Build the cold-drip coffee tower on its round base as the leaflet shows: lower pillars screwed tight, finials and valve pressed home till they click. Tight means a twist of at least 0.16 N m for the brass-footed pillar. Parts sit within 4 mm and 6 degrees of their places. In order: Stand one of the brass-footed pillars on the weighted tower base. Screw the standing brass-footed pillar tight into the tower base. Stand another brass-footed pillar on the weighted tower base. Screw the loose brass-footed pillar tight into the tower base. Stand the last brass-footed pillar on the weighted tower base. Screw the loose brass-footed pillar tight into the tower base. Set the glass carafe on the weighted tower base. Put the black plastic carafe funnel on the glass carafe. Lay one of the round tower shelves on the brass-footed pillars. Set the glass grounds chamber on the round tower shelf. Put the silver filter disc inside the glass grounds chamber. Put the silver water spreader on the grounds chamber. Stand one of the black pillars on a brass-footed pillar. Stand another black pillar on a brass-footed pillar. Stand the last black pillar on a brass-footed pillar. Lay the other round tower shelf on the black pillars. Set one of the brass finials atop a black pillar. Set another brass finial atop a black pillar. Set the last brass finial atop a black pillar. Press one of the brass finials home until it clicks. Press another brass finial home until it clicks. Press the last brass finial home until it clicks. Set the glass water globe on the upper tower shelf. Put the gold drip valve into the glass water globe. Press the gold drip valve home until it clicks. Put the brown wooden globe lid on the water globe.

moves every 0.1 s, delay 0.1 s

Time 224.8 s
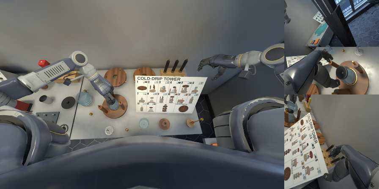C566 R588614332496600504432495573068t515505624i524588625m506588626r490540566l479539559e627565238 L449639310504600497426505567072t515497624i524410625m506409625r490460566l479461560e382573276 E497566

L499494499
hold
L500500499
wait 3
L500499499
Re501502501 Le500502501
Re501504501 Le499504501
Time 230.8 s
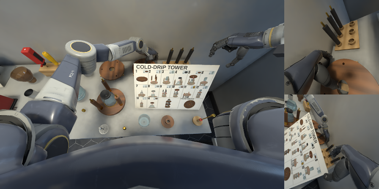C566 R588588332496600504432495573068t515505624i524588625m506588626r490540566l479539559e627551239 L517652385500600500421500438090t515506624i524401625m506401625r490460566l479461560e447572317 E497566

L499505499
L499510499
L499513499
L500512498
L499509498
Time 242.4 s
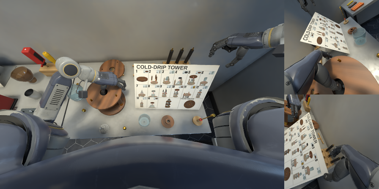C566 R588588333496600504432495573068t515505624i524588625m506588626r490540566l479539559e628551240 L462627313499600499404499472096t515508624i524398626m507395625r490459561l478460555e397609254 E497566

Lt500498501i500502500m499506500r500500502
Li500502500r500500502l500500502
Lm500502500r500500502
Lr500500502
Lt500499500r500500502
Lr500500502l501500501
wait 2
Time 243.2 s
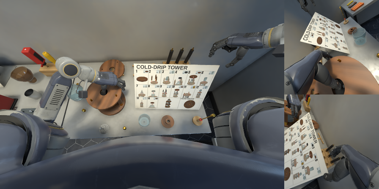C566 R588588333496600504432495573068t515505624i524588625m506588626r490540566l479539559e628551240 L463627313499600499404499472090t515505625i524400626m507401625r490460566l479461560e397609254 E497566

L500491499t500498500m500501500
L500483498t500491502i500504501m500505500r500500498l500500498
L504480494500502499500t500497501i500501500m500502500r500501500l500500499
L510482490500505499500t500490501i500505501m500506500r500500498l500500498
L520486481500511499500t500503499i500498500m500499500r500500501l500500501
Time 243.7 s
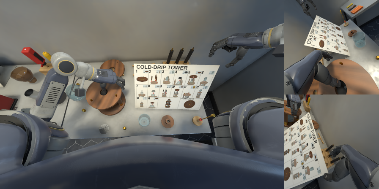C566 R588588333496600504432495573068t515505624i524588625m506588626r490540566l479539559e628551239 L465619311500600499403500475081t515500626i524403626m507404625r490460565l479461559e395606259 E497566

L529490472501516499500t500496500i500502500m500503500r500499499l500500499e501496518
L537494465501519498500t500508498i500498499m500496500r500500502l500500501e505498520
L541499460500521498500
L543503458500523498500
L542507459500523498500
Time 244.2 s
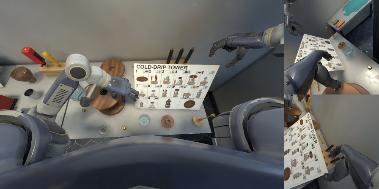C566 R588588333496600504432495573068t515505624i524588625m506588626r490540566l479539559e628551240 L485617293502600500401502512087t515504624i524402626m507402625r490460566l478461559e400606271 E497566

L541513462500521498500
L538518464499520497500
L530523470499516498500
L521526479500511498500
L511525488500506498500
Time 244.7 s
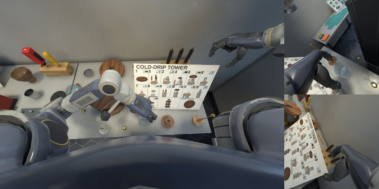C566 R588588333496600504432495573068t515505624i524588625m506588626r490540566l479539559e627551239 L503628276504600498410505544088t515505624i524402626m507402625r490460566l478461559e411611278 E497566

L503520495
L500511499
L499503500500500500500
hold
L499500499
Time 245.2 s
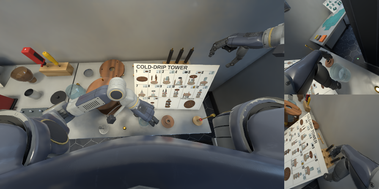C566 R588588333496600504432495573068t515505624i524588625m506588626r490540566l479539559e627551240 L505633275505600497411505545088t515505624i524402626m507402625r490460566l478461559e411612276 E497566

hold
hold
L499502499
L500506500
L500514500
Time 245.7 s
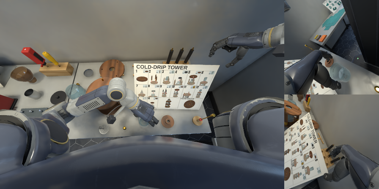C566 R588588333496600504432495573068t515505624i524588625m506588626r490540566l479539559e627551240 L505635275505600497411505545088t515505624i524402626m507402625r490460566l478461559e411613275 E497566

L499521499
L499521499
L499516499
L499509499
hold
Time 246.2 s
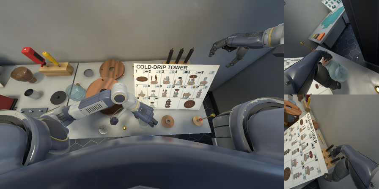C566 R588588333496600504432495573068t515505624i524588625m506588626r490540566l479539559e627551240 L505644275505600497411505545088t515505624i524402626m507402625r490460566l478461559e410614271 E497566

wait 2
Lt500494500i500504500m500505500
hold
Lt500494500i500504500m500505500
Lt500494500i500504500m500505500
Lt500494500i500504500m500505500
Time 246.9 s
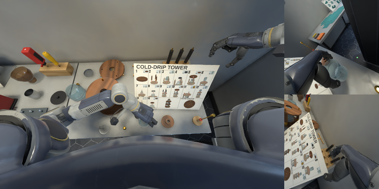C566 R588588333496600504432495573068t515505624i524588625m506588626r490540566l479539559e627551240 L505644275505600497411505545077t515499624i524406626m507407625r490460566l478461559e409614271 E497566

Lt500494500i500504500m500505500
Lt500495500i500504500m500505500
Lt500499500i500504500m500505500
Lt500501500i500504500m500505500
Li500504500m500505500
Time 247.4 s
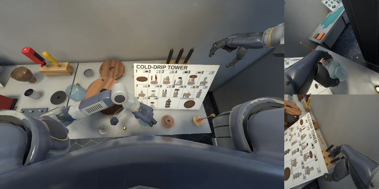C566 R588588333496600504432495573068t515505624i524588625m506588626r490540566l479539559e627551240 L505644275505600497411505545064t515493624i524413626m506415625r490460566l478461559e409614271 E497566

Li500504500m500505500
Li500504500m500500499
Li500505500m500499500
Li500505500
Lt500496500i500501500m500501500
Lt501488500i500503499m500505499r500500498l500500499
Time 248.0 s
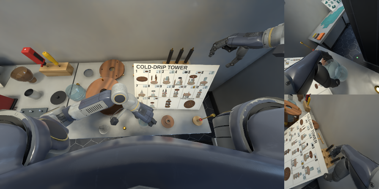C566 R588588333496600504432495573068t515505624i524588625m506588626r490540566l479539559e627551240 L505644275505600497411505545063t515495624i524418626m506416625r490460566l478461559e409614271 E497566

Lt501482499i499506499m500508498r500500497l501500497
Lt501481499i499509499m500509498
Lt501481499i499510500m500510499r500500497
Lr500500497l501499498
Ll501499498
Li499510499r500500497l500500498
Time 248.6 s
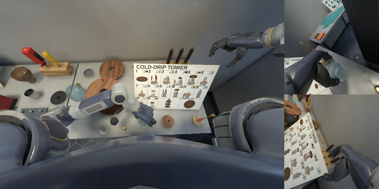C566 R588588333496600504432495573068t515505624i524588625m506588626r490540566l479539559e627551240 L505644275505600497411505545059t515493624i524418626m506418625r490460562l479460556e409614271 E497566

Lr500500497l500500498
hold
Lr500499497l500499498
L499495499
L499487499
